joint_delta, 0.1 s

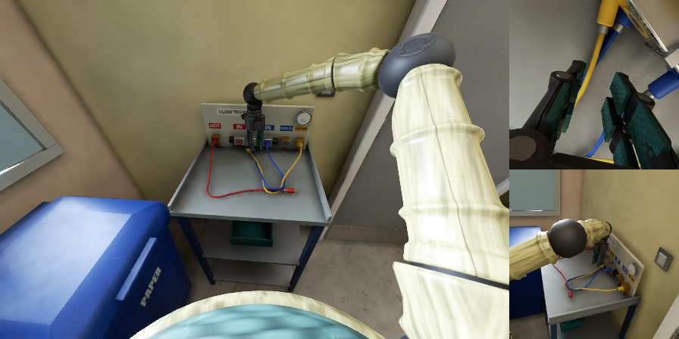R joints 122 18 50 81 -52 -74 23, 839 -62 90, -7 -3 -100, 37 -93 0, 30. Torso joints 555. Base. Head -4 40. Camera 135 -6 533, 76 -6 -65, -7 -100 0

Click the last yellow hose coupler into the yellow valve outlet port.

R494495503499494510481500 B500500500 E501500
